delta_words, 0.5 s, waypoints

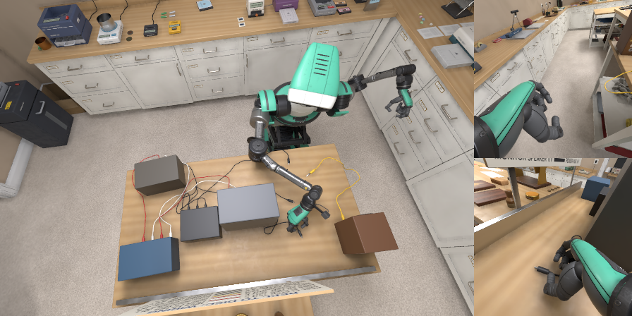R 239 1084 122, 19 88 -43, -93 2 -36, 15, tips 17 26 107, 17 68 108, 6 43 74, -10 40 66, -22 39 60. L 782 973 693, -36 88 -30, -65 -1 76, 18, tips 17 -24 107, 17 -69 108, 6 -43 74, -10 -40 66, -21 -39 60. Base. Camera 1110, -5 90 43, 100 5 0

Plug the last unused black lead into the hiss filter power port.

R right 7 down 33 near 15 ccw 1 open 1t500500500i500500500m500500500r500500499l500500500 L right 0 open 1t499501500i500499500m500500500r500500500l500500500 B500500500
